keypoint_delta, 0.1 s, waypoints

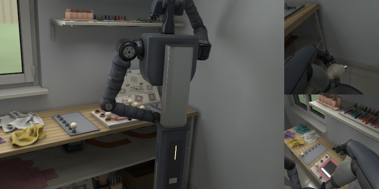R 102 45 1816, -26 87 -42, -85 0 53, 96, tips 15 -12 123, 21 106 124, 4 106 125, -13 107 122, -28 104 102. L 255 780 1673, 48 86 -18, -35 1 -93, 31, tips 15 -22 124, 24 -68 125, 6 -68 125, -10 -43 56, -22 -42 51. Base. Camera 1503, 1 28 96, 100 -5 0

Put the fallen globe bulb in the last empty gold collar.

R500499501499500498500501500t500500500 L463459545481494479474506450t502482496i499509498m500509497r500500500l500500500 B500500500
